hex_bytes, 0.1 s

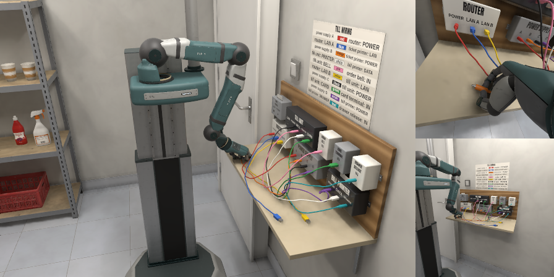R 139 787 1465, 14 89 43, 95 0 -32, 0, tips 17 34 106, 20 55 108, 7 44 68. Base. Camera 1664, -1 41 91, 100 3 0

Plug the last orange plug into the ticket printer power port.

8178017D2800800800FEB800800800800800800800800800800800800
